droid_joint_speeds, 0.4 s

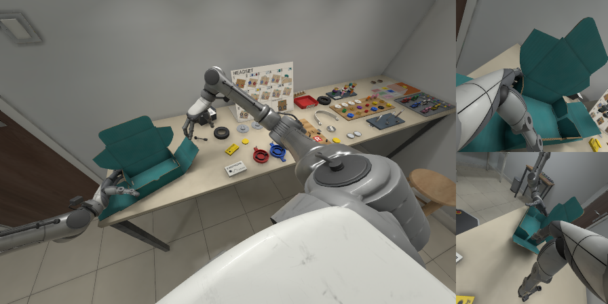R joints 42 43 -19 98 89 -95 -43, 624 -238 155, -4 0 -100, 3 100 0, 104, tips 9 -10 133, 26 112 135, 7 112 136, -11 43 71. L joints 71 56 -110 110 125 33 46, 615 98 63, 5 -96 -27, -98 -11 19, 104, tips 6 37 116, 25 -136 117, 6 -135 118, -11 -135 116. Torso joints 731. Base. Camera 119 -44 626, 54 -36 -76, -56 -83 0

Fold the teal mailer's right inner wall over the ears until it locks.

[-0.01, 0.04, 0.03, -0.12, 0.06, -0.04, -0.35, 0.00, 0.000, 0.000, 0.000, 0.000, 0.000, 0.000, 0.000, 0.000, 0.000, 0.000, 0.000, 0.000, 0.00, 0.00, 0.00, 0.00, 0.00, 0.00, 0.00, 0.00, 0.002, 0.004, -0.003, 0.000, 0.000, 0.000, 0.000, -0.002, -0.002, 0.000, -0.002, -0.003, 0.000, 0.000, 0.000, 0.000]
